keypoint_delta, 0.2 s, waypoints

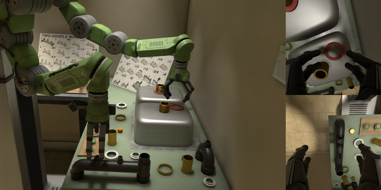R -120 461 692, 0 100 0, -2 0 100, 126, tips 18 -74 147, 18 74 147, -18 74 147, -18 -74 147. L 187 461 1092, 0 100 0, 93 0 -37, 64, tips 18 40 141, 18 -40 141, -18 -40 141, -18 40 141. Base. Camera 637, 2 38 92, 100 -5 0

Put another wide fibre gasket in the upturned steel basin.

R500500500 L500512500505500498496500502t500500500i500500500m500500500r500500500
